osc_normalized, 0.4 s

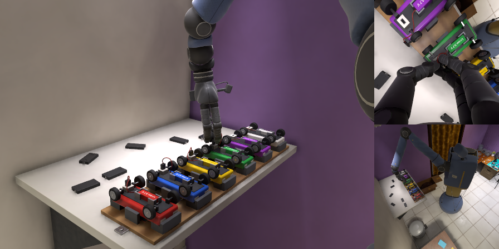R 244 -838 887, -17 8 -98, -8 99 10, 0, tips 0 -4 174, 15 14 179, -15 3 175. Base. Camera 356 109 1231, -4 -95 -31, -100 3 3

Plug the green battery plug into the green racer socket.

[-0.001, 0.002, 0.002, 0.000, 0.000, 0.000, 1.00, 0.000, -0.065, 0.019, 0.000, 0.000, 0.000, 0.000, 0.204, 0.075, 0.000, 0.000, 0.000]
